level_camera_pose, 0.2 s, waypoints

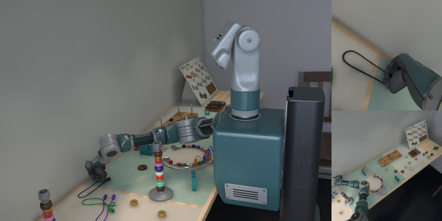R -318 702 1219, 9 99 14, -82 0 58, 0, tips 17 40 107, 19 52 108, 7 44 73, -10 41 65, -21 39 59. Base. Camera 699, -2 32 95, 100 6 0
R421675555509599514418500558000t500500500i500500500m500500500r500500500l500500500 B500500500

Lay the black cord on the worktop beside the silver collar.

R421672555t505525480i506478481m500500498r500500498l501500497
